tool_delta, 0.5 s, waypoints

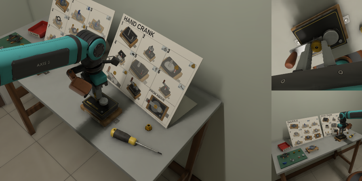R -150 706 694, 0 100 0, 58 0 -81, 22. Base. Camera 1602, 0 71 71, 100 0 0

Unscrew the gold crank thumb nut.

R500501500500500497513 B500500500
